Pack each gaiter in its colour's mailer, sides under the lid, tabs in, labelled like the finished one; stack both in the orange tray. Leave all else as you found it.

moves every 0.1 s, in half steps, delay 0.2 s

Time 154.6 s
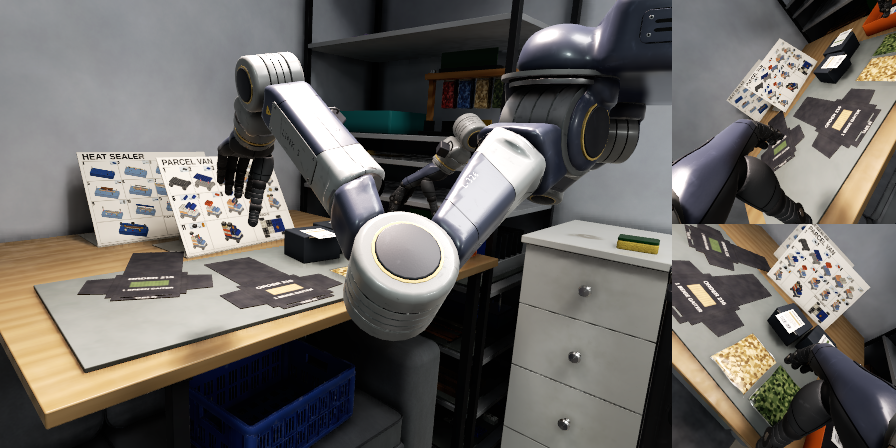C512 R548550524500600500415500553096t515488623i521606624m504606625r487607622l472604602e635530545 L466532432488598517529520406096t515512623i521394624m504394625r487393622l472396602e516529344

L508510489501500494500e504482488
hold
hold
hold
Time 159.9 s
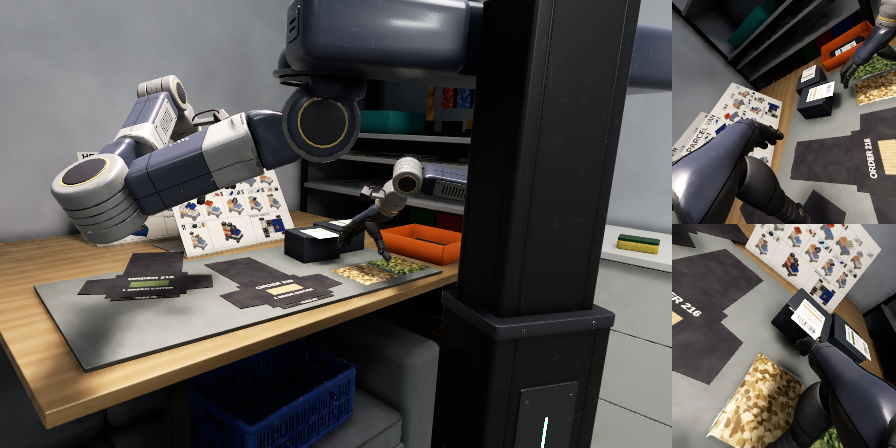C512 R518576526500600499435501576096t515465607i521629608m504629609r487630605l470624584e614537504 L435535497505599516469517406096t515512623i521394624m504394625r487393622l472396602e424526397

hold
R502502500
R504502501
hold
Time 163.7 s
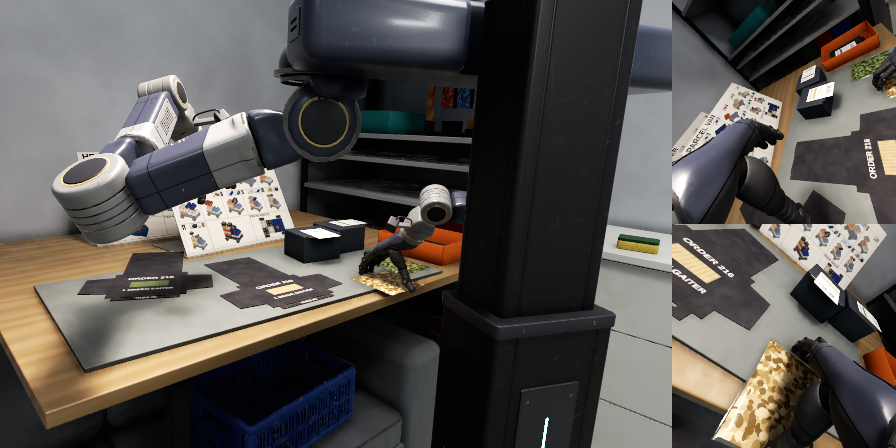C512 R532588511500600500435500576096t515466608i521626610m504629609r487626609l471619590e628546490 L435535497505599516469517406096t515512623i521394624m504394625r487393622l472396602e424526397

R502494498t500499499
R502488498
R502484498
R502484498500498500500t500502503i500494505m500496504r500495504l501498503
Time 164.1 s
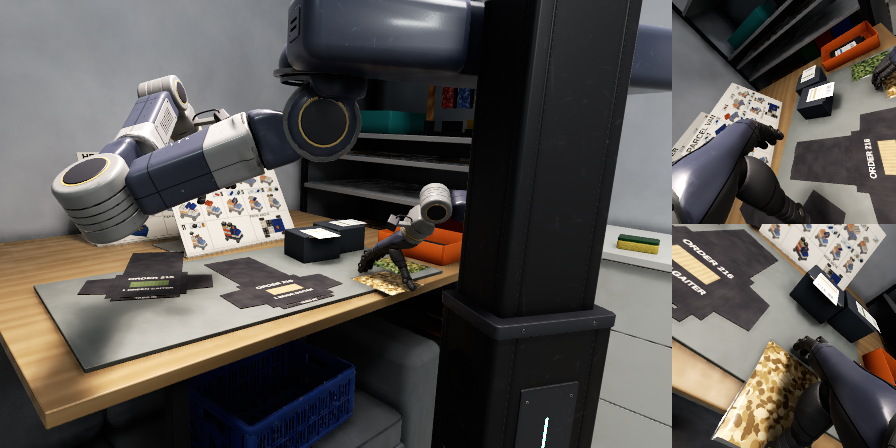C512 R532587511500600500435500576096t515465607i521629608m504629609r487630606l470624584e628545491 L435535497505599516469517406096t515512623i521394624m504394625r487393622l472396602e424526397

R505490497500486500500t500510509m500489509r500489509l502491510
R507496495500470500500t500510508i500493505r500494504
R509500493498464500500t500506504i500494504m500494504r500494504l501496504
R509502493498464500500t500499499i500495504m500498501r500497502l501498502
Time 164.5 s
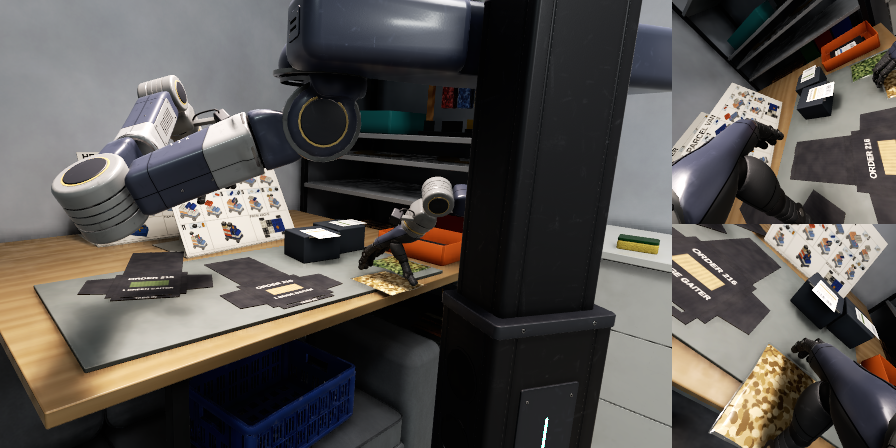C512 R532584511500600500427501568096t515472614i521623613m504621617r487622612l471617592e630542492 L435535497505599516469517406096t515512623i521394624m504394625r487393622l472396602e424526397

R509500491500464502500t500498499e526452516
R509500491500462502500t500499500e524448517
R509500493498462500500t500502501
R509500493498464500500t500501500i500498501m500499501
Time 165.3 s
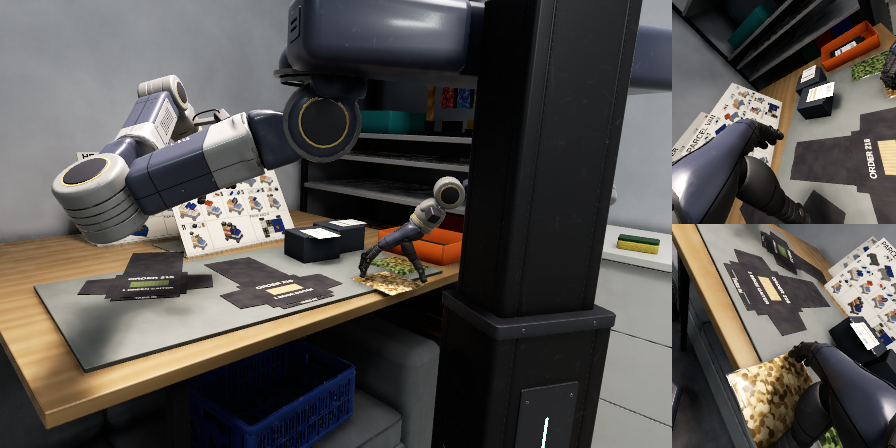C512 R535584508501600498402501518096t515476616i521616618m504618619r487619614l472615594e638523498 L435535497505599516469517406096t515512623i521394624m504394625r487393622l472396602e424526397

R509500491498462500500m500500499
R507500491498462500500
R507500491500462500500
R509500493500464502500
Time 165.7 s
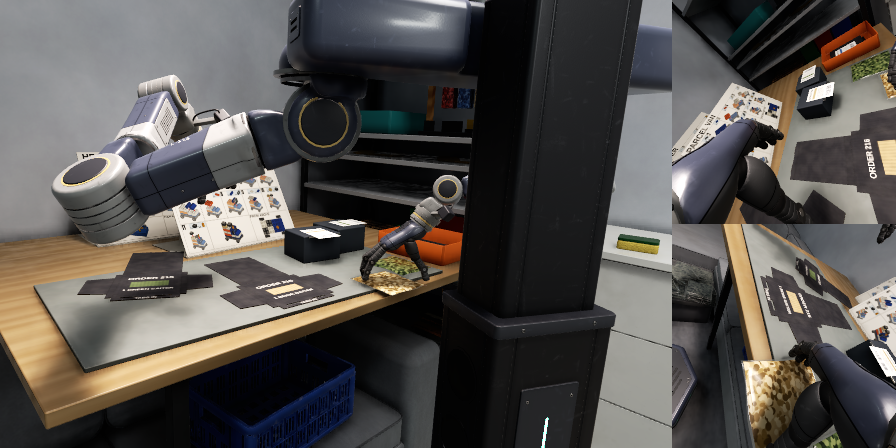C512 R537583507502600497401502490096t515476616i521618617m504618618r487619614l472615594e637520501 L435535497505599516469517406096t515512623i521394624m504394625r487393622l472396602e424526397

R509502493498464502500
R507502491498462500500e484496514
R507500491500462500500
R507500493500464500500
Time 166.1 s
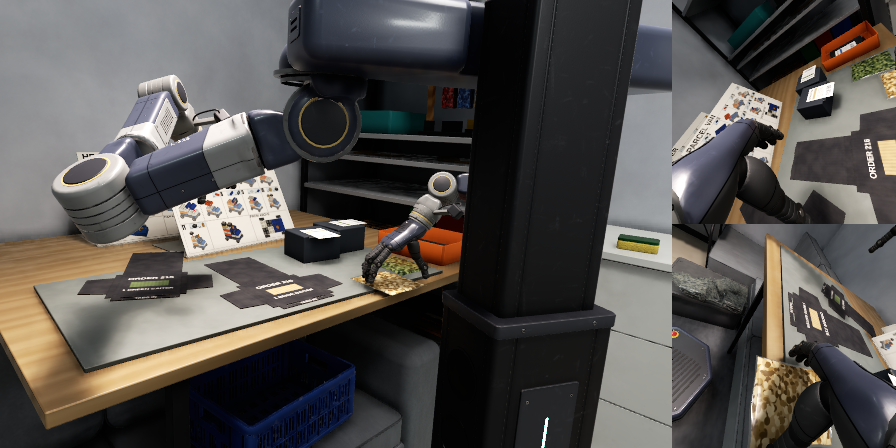C512 R539583505502600497407501462096t515476616i521618617m504618618r487619614l472615594e634521502 L435535497505599516469517406096t515512623i521394624m504394625r487393622l472396602e424526397

R507500493498464500500
R507500493500466500500
R507502495500478500500
hold
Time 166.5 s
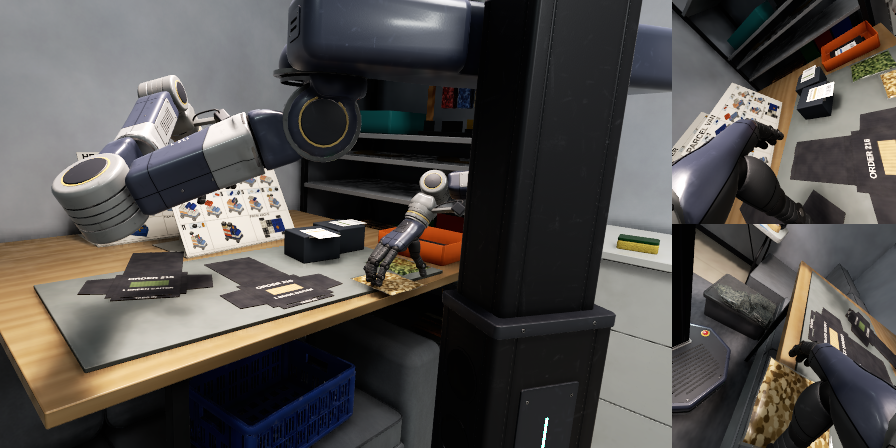C512 R540583504503600497421500438096t515476616i521618617m504618618r487619614l472615594e630522505 L435535497505599516469517406096t515512623i521394624m504394625r487393622l472396602e424526397

hold
hold
R502512500
R504524501e498500502
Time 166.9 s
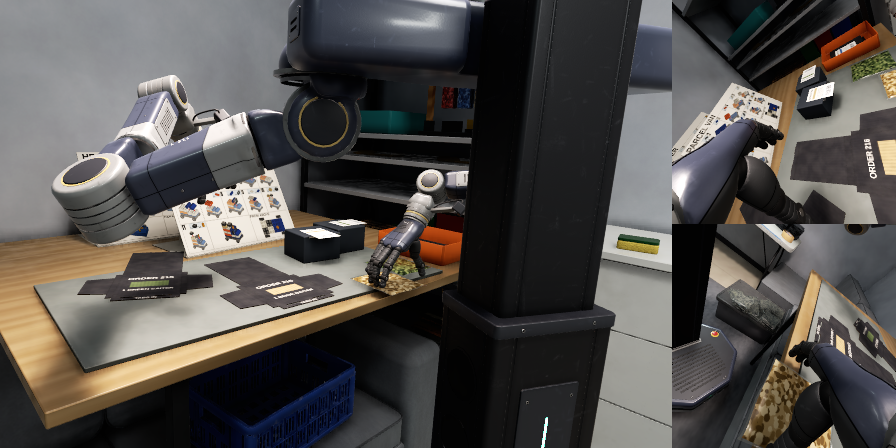C512 R540583504503600497424500436096t515476616i521618617m504618618r487619614l472615594e630522505 L435535497505599516469517406096t515512623i521394624m504394625r487393622l472396602e424526397

R502526500
R502520500
hold
R502504498
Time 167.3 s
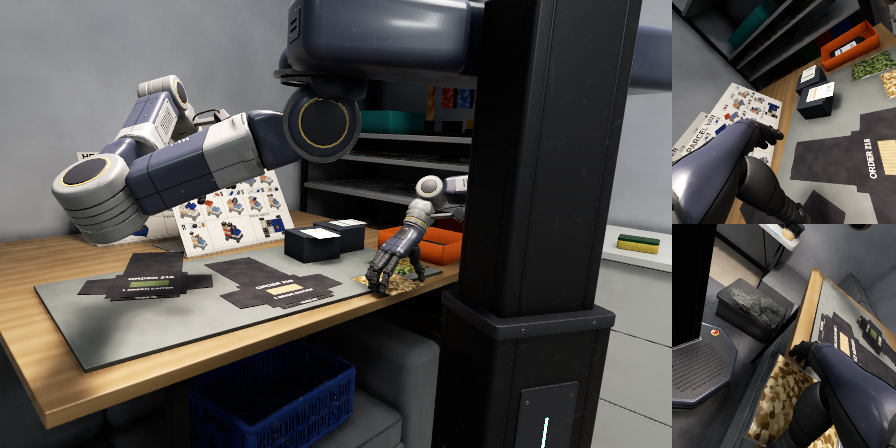C512 R540587504503600497423500436096t515476616i521618617m504618618r487619614l472615594e629523505 L435535497505599516469517406096t515512623i521394624m504394625r487393622l472396602e424526397

Rt500502501i500497502m500496503r500496503l500496503
Rt500511506i500489507m500489507r500488507l500489508
Rt500512507m500488507r500488507l500489508
Ri500489506m500489504r500488505l500493505
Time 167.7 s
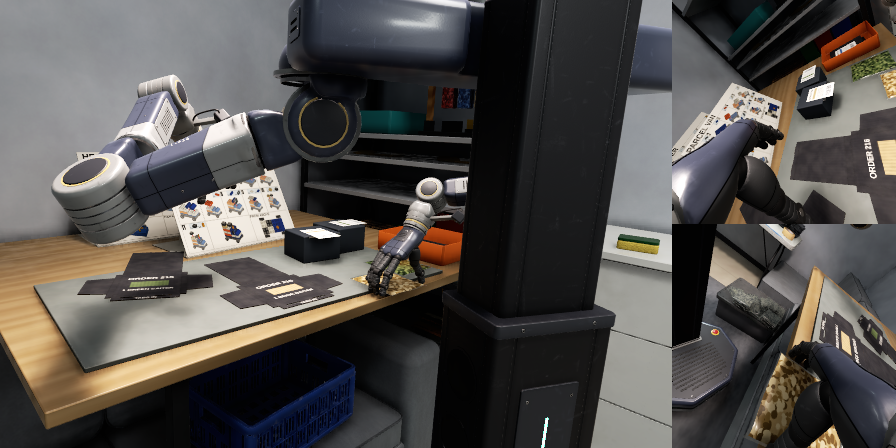C512 R540588504503600497423500436096t515479618i521614619m504614621r488615617l472611598e629524505 L435535497505599516469517406096t515512623i521394624m504394625r487393622l472396602e424526397

Rt500496498i500500499m500494502r499500500l500496502
Rt500508503i500496501m500499500r500499500l500498501
Rt499515505i500495502m500499500
Ri500496501
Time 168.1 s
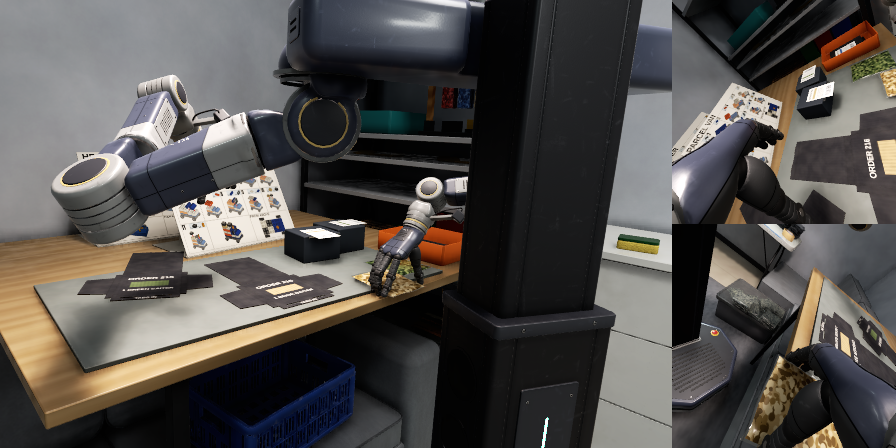C512 R540587504502600497424500435096t515479619i521609623m504609624r488609620l472602603e629524504 L435535497505599516469517406096t515512623i521394624m504394625r487393622l472396602e424526397

Rt501514505m500498501r499500500
R502498498m500497501
R502492498
R500490500
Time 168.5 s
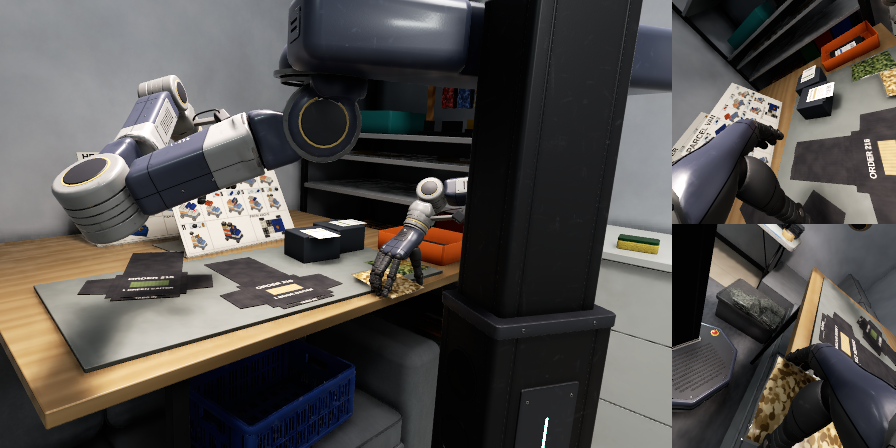C512 R540587504503600497424500436096t515481621i521610622m504610624r488610620l472602603e629524504 L435535497505599516469517406096t515512623i521394624m504394625r487393622l472396602e424526397

R500486498
R503474496
R502462498
R502458498t499513504r501498501
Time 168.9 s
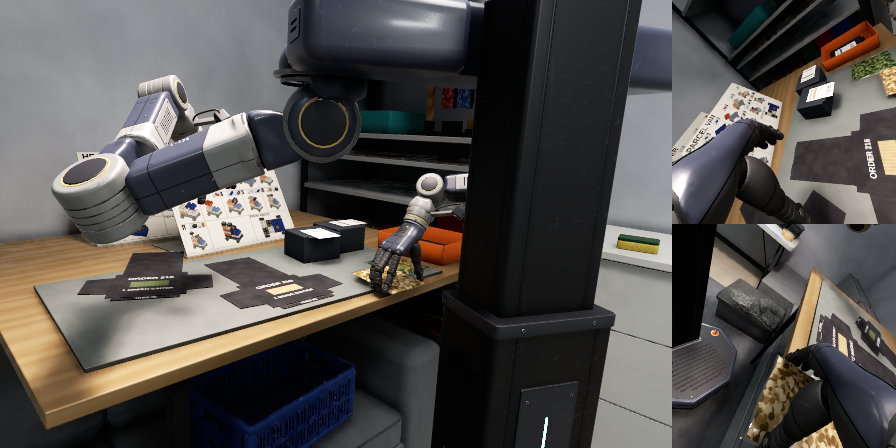C512 R540583504503600497423500436096t515481621i521610622m504610624r487610620l472602603e630522505 L435535497505599516469517406096t515512623i521394624m504394625r487393622l472396602e424526397

R502462498e501472508
R502478500
R500494498
hold
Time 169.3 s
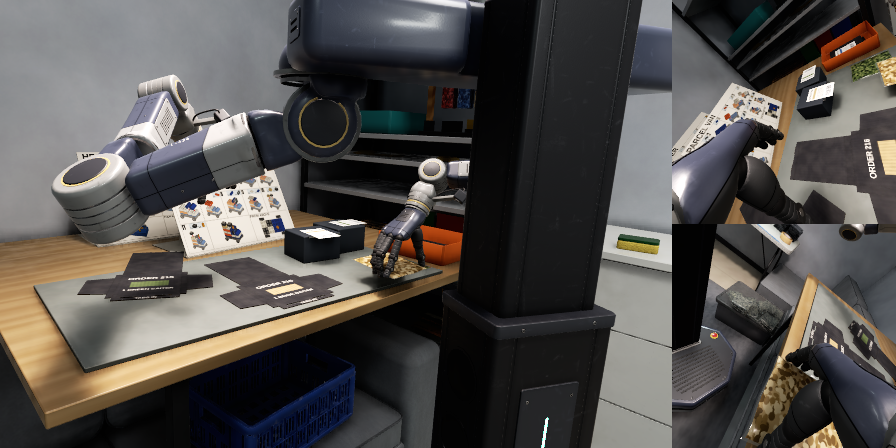C512 R540575504503600497423500436096t515482621i521610622m504610624r488610620l472602603e630517506 L435535497505599516469517406096t515512623i521394624m504394625r487393622l472396602e424526397

hold
R463500489
R424500477
R409502471e416496539
R409502473e416488535
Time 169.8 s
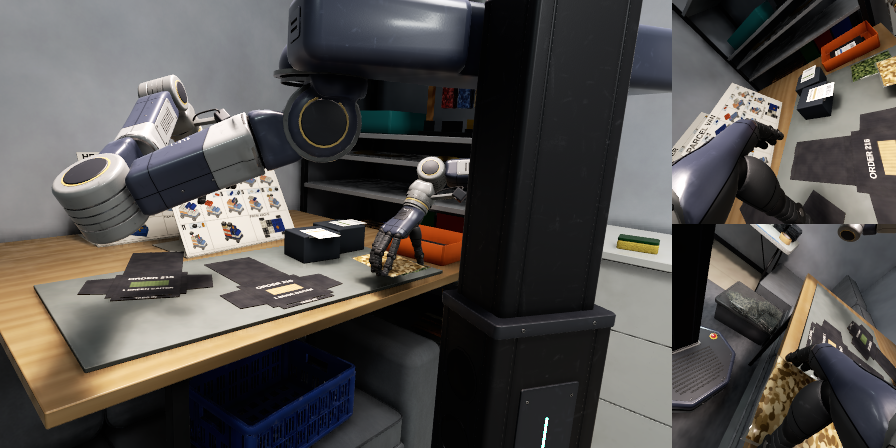C512 R535575502503600497423500436096t515481621i521610623m504610624r488610620l472602603e623518509 L436535497505599516469517406096t515512623i521394624m504394625r487393622l472396602e424526397

R411500473502498500500
R413500472
R413500472
R413500472500500502500e410492510
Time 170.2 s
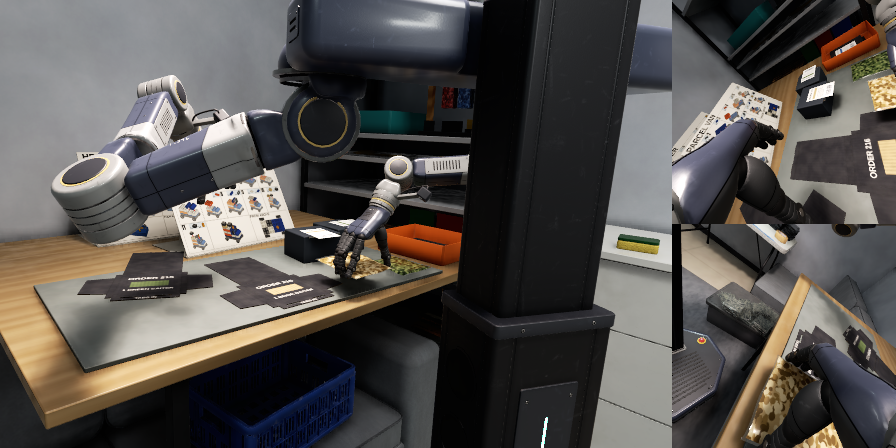C512 R514575496504600497424501435096t515482621i521610623m504610624r488610620l472602603e604518515 L435535497505599516469517406096t515512623i521394624m504394625r487393622l472396602e424526397

R413500474e413490504
R413500474e411492498
R413500472t501513504i499497501r500497501e413498490
R421500475e417494486
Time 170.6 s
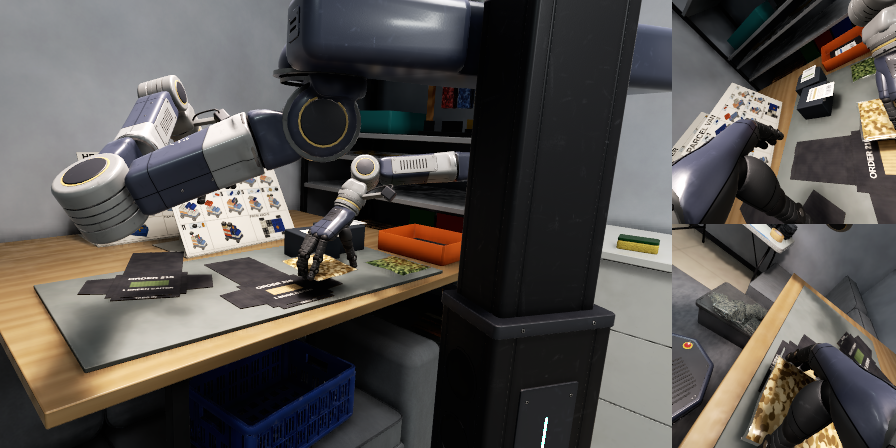C512 R494575491504600497424501435096t515482621i521610623m504610624r488610620l472602603e584517516 L435535497505599516469517406096t515512623i521394624m504394625r487393622l472396602e424526397

R454500483
R487500494
hold
R506502501
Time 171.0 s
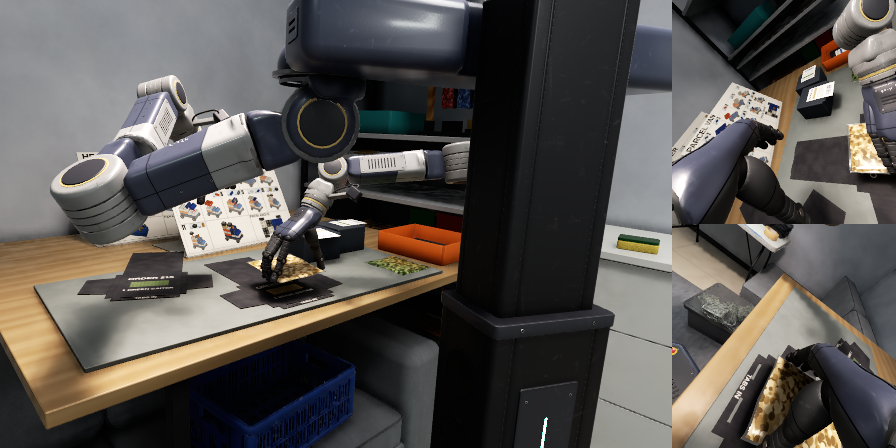C512 R480575486504600497424501435096t516482621i521610622m504610624r488609621l472602603e572516514 L435535497505599516469517406096t515512623i521394624m504394625r487393622l472396602e424526397

hold
hold
R502524500t499513504
R504544501
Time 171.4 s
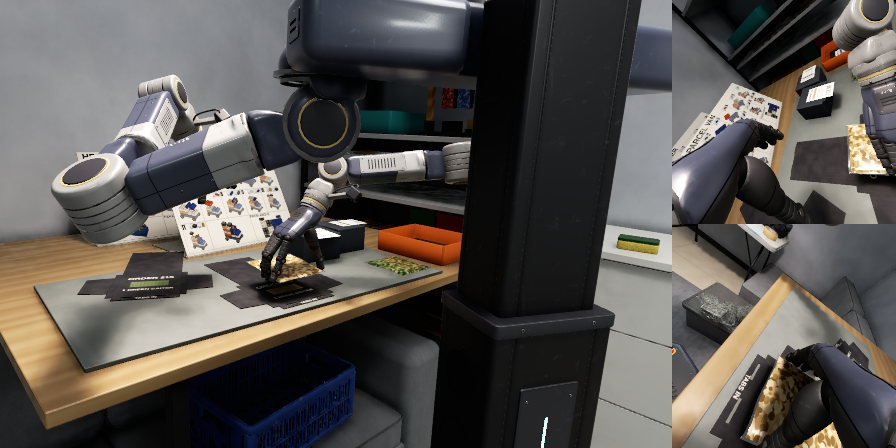C512 R480575486503600497424501435096t516482621i521610622m504610624r488609621l472602603e573517514 L435535497505599516469517406096t515512623i521394624m504394625r487393622l472396602e424526397

R504540499
R502524498
R502518498
R502514498t499510503i500498501m500498500r501498500
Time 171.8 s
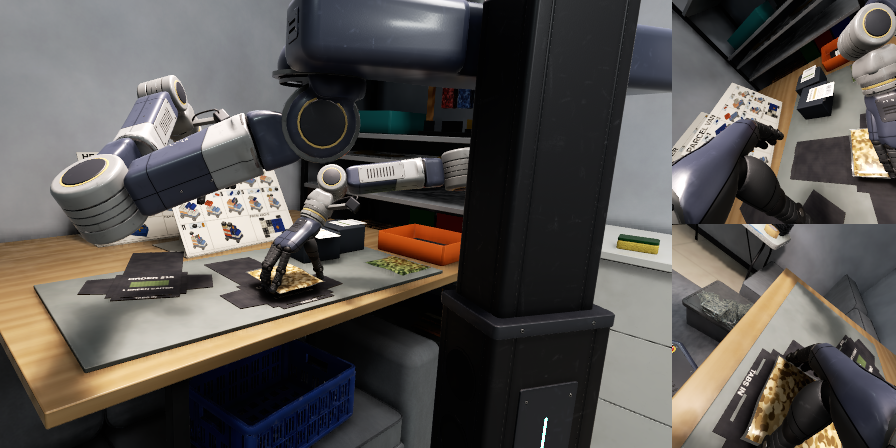C512 R480582487503600497424501435096t515482621i521610622m504610624r488609621l472602603e573521512 L435535497505599516469517406096t515512623i521394624m504394625r487393622l472396602e424526397

R502508498t500503501i500499500m500499500r500499500
R502504498t500499500i500501500m500501500r500501500l500501499
R502502498500502500500t500498499i500502499m500502499r500502499l500502498
Rt500497498i500506497m500504498r500504498l500504498
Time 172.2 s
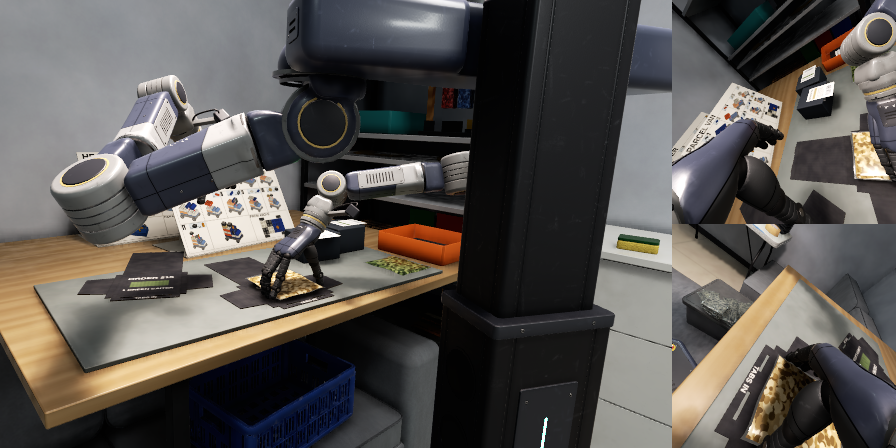C512 R480584487503600497424501435096t515481620i521610622m504610624r488609620l472602603e573522512 L435535497505599516469517406096t515512623i521394624m504394625r487393622l472396602e424526397

Rt500496497m500505497r500505497l500505497
Rt500494495i500507495m500508494r500508495l500509494
Rt499496496i500507495r500507495l501506496
Rt499498498i500508495m500504497r500504497
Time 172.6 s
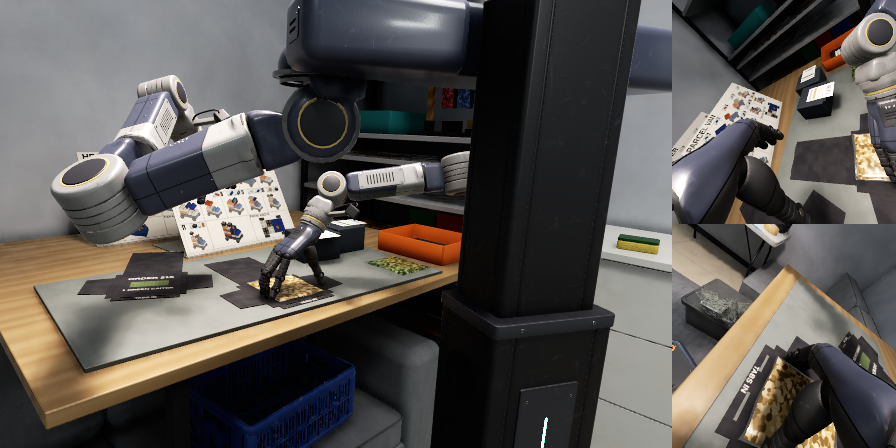C512 R480585486503600497424501436096t516477618i521612622m504614621r488614618l472607600e573522512 L435535497505599516469517406096t515512623i521394624m504394625r487393622l472396602e424526397

Rt500501500i501507495l500505496
Ri501507495
Ri501505496l499503498
Ri500504496
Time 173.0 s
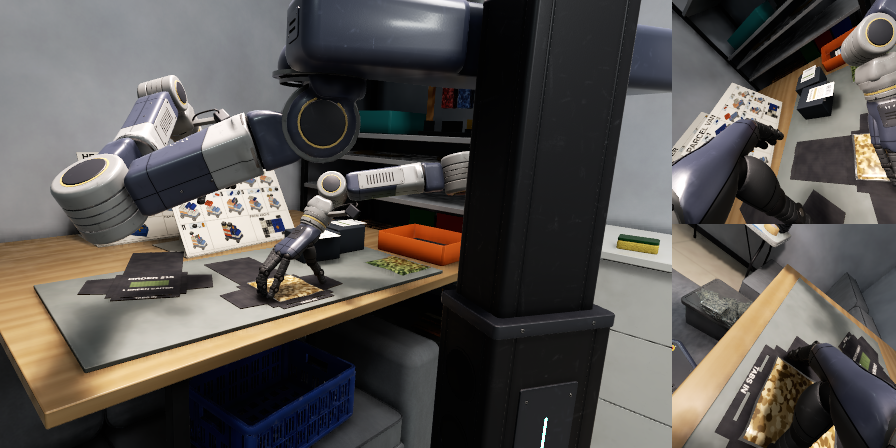C512 R480585486503600497424501436096t515475615i521616619m504619617r487619614l472614595e573522512 L435535497505599516469517406096t515512623i521394624m504394625r487393622l472396602e424526397

Ri500504497
Ri500504497
Ri500504497
Ri500504497
Ri500504497
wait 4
R502500498
R502492498
R502482500
R504466501e501472508
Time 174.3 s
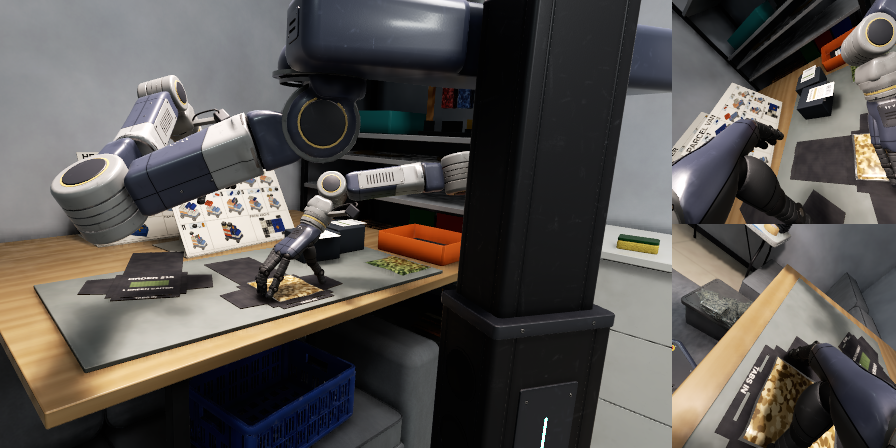C512 R480584486503600497424501436096t515475616i521618619m504619617r487619614l472615594e573522512 L435535497505599516469517406096t515512623i521394624m504394625r487393622l472396602e424526397

R504452499e501464510
R502444498e499462510
R502446498
R502468498
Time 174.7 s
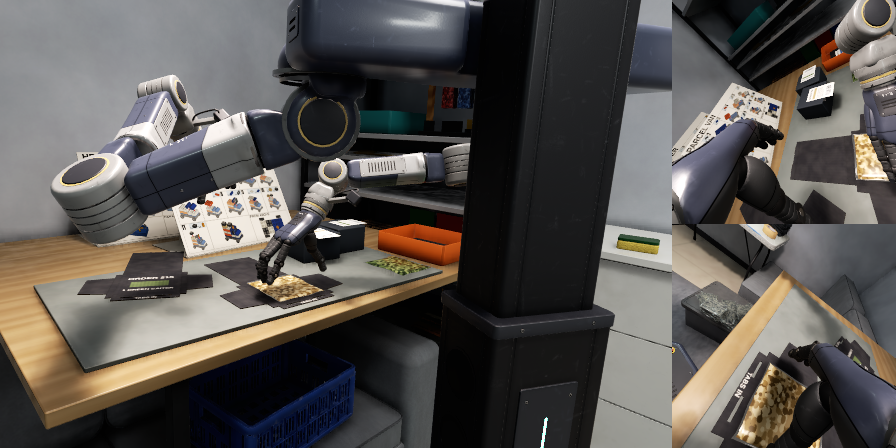C512 R480574486503600497424501435096t515475616i521618619m504619617r487619614l472615594e573516514 L435535497505599516469517406096t515512623i521394624m504394625r487393622l472396602e424526397

R504490499
hold
R502502500
hold
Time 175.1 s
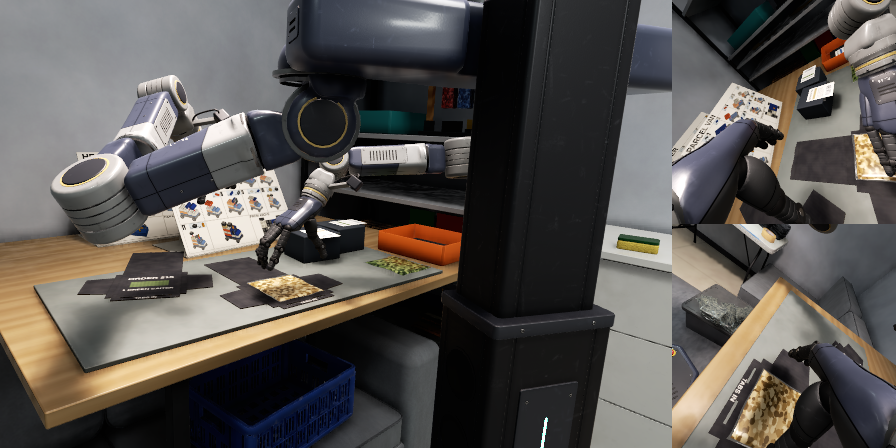C512 R481569487503600497424501436096t515475616i521618619m504619617r487619614l472615594e573514515 L435535497505599516469517406096t515512623i521394624m504394625r487393622l472396602e424526397

Li499500500m500507500r500502500
Li497500500m500533494r500520501l501508504
Li495500500m501556473r501552487l503537506
Li495500500m502551457r502563458l507561486
Lm502528460r502543447l506554460
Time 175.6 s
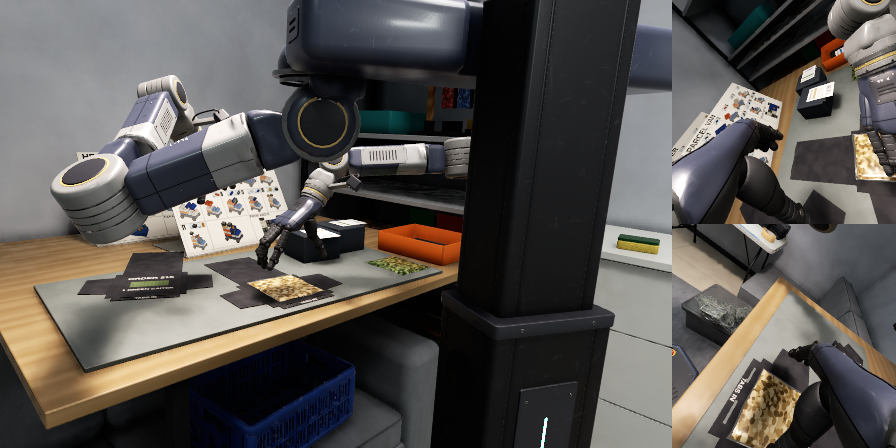C512 R480570487503600497424501436096t515475616i521618618m504619617r487619614l472615594e573514515 L435535497505599516469517406086t515512623i518395624m504428618r488417622l473408608e424526397

Lm501508478r502515460l505528455
Lm501503491r501501486l501504473
Lm500501494r500500498l500500491
Lm500500496r500500498
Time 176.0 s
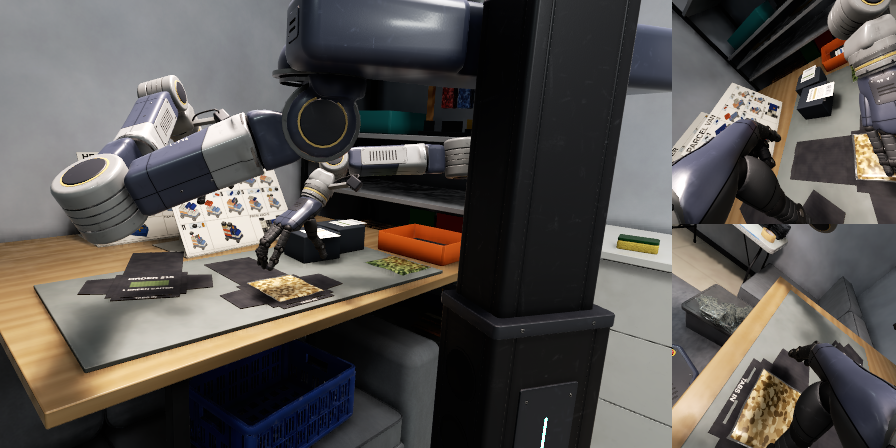C512 R480570487503600497424501436096t515475616i521618618m504619617r487619614l472615594e573514515 L435535497505599516469517406072t515512623i515395624m506456578r490460569l479462565e424526397

Ri500503497m500498500 Lr500499497l500500498
Rt500502502i499499500m500485502r500492503l499500500
Rt502506505i496493503m500447493r500457502l501479511 Lr500500498l500500498
Rt501510506i495490504m502432471r501427478l504445507 Ll500500498
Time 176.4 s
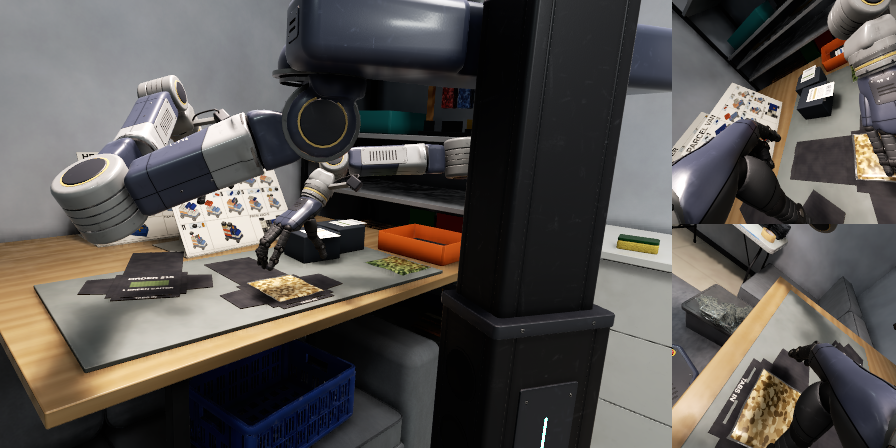C512 R480570487503600497424501436096t515476616i520617619m504615618r488618615l472615595e573514515 L435535497505599516469517406072t515512623i515395624m506456574r490460567l479461562e424526397

Rt500511505i496492503m502445457r502434453l507428480
Rr501465455l505449457
Rm501494486r501492472l502479460
Rm500499494r501499494l500498482
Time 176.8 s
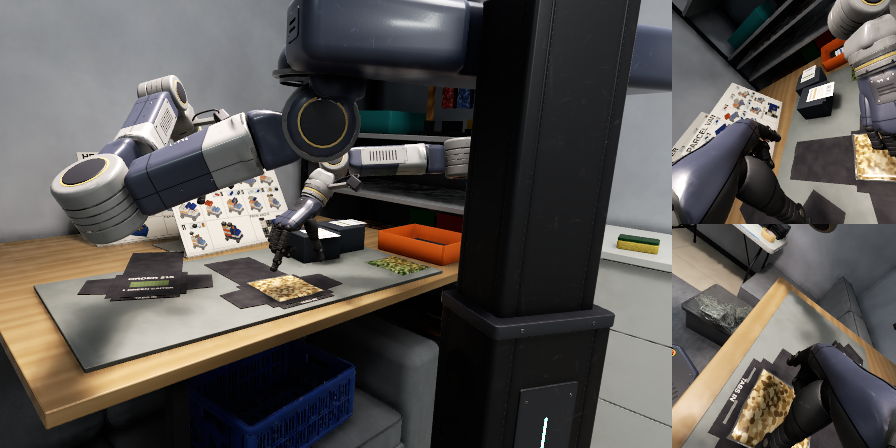C512 R480570487503600497424501436073t516487622i515604624m506545580r489541576l478541581e573514515 L435535497505599516469517406072t515512623i515395624m506456574r490460566l478461560e424526397

Rr501500498l501500496
Rr500500497l501500497
R504502503t500512501i500494501 L505506497500502500500t500495502i500511502
R510506514500500502500t500516500i500488501 L510524487500508502500t500488501i500517498
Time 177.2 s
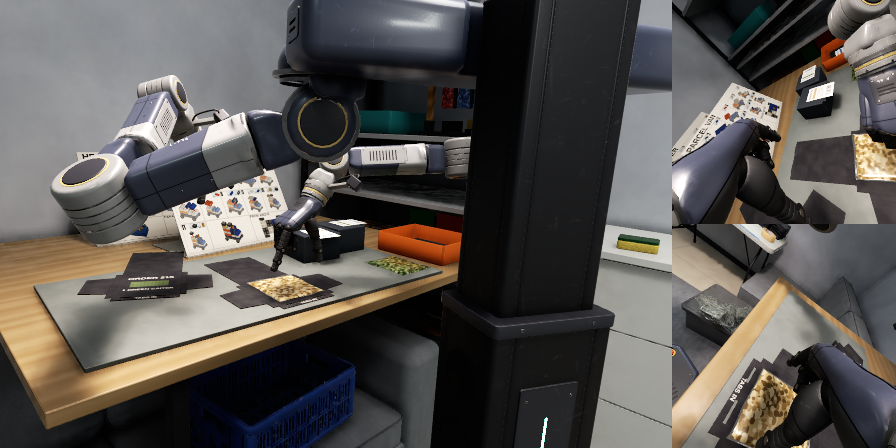C512 R480570487503600497424501436071t516488623i515604624m506544574r490540568l478539562e573514515 L435535497505599516469517406072t515512623i515395624m506456574r490460566l478461560e424526397

R517510523t500517495i500488500 L515540478498514502500t500489501i500516497
R521512525499498504500t500514488 L517546476498516502500t500489499i500513488
R520512527t500512485i500491489 L519546476498516502500t500490494i501512484
R518512527500500502500t501511488i501488482 L519544476498516502500t500488487i501510487e512516486
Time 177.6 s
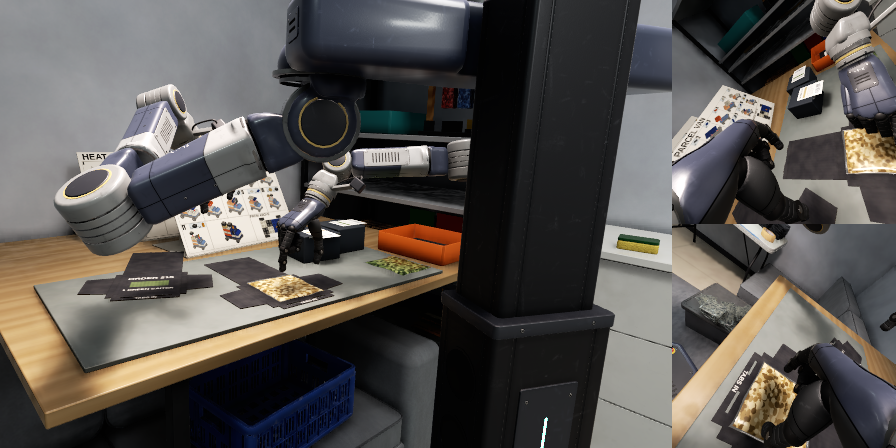C512 R483571491502600497424499435044t516508619i515590625m506544574r490540566l478539560e577516515 L438542494506599515461516409049t515500624i515415620m506456574r490460566l478461560e427531395

R518510527500500502500t500506493i501489484 L517544476498514502500t500488484i500503494
R519510525500500502500t500502498i500499497 L515546476498514502500t500490487i500502499
R519510525499500504500t500505498i500498500m501500498r500501498l500500498 L516546474496516501500t500498501i501504499m500500499
R519512525t500501500i500497499m501500500r501500500l501500500 L517546476496516501500t499504504i500501500m500500499
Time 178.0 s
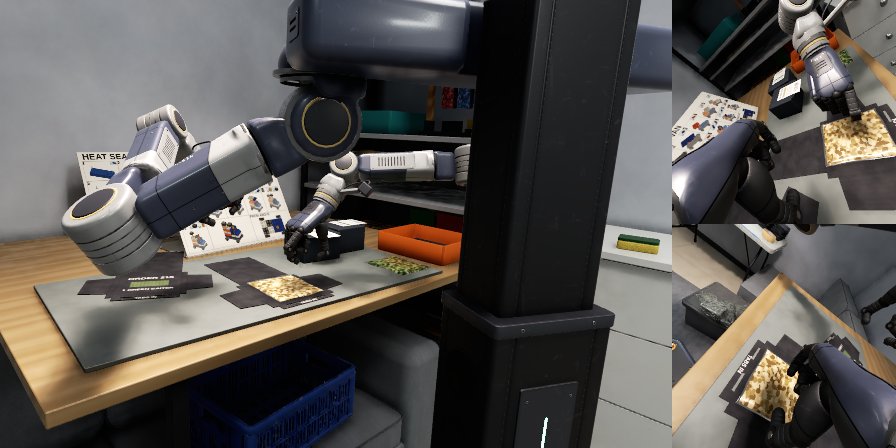C512 R487573497500600496424498435028t516518607i516578609m506544574r490540566l478539560e581518515 L441552489506599512451514414029t516484609i516424608m506456574r490460566l478461560e431536391

R520512527500500502500t500502500i500498498m500499500l501500499e516500502 L517546476498516502500t500499498m500501500
R518512527500500502500t500502500i500498499m500500497r500500498l500500498e514498502 L517544476498516502500t501490493i501505498m500500498r500499498l501499498
R518510527500500502500t500499500i500499499m500500499r500500499l500500499 L517544476498516502500t502483492i502511496m500500497r500500497l501500497
R519510525499500504500m500500501r499500501l500500501 L517546476498514502500t500501499i500499501m500500499r500500499l501500499e512508489
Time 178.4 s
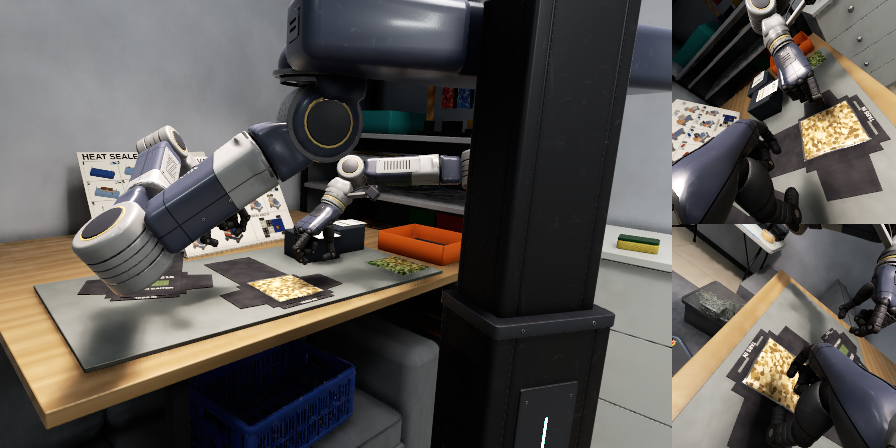C512 R490576503498600496424496435024t516520606i516576609m506543573r491540565l479539559e585520515 L444562484507599509440512421025t516482608i516426607m506457574r490460565l479461560e435541389

R518512527i500500499 L517546476498514502500t500505501i499494502m500500502r500500502l500500501
R518512527500500502500 L517544476497516504500r500500502
R518512527500500502500 L517546476497516504500r500500502
R518512527500500502500 L517546476498516502500
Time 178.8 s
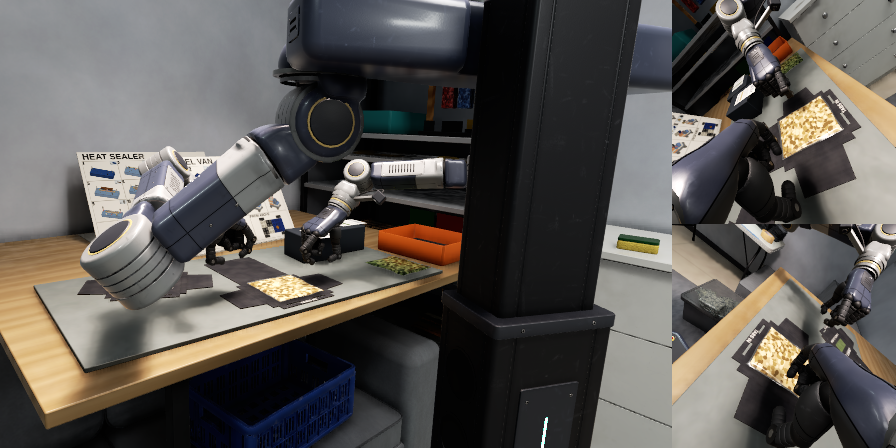C512 R494578509496600495424494435025t516519606i516575608m506543574r490540566l479539559e588522515 L448572479506600507431509428024t516481607i517426607m506457574r490460565l479461559e439544386

R517508523500500502500 L515538480498514500500
R511504512 L508522487
R504502503
R502502498
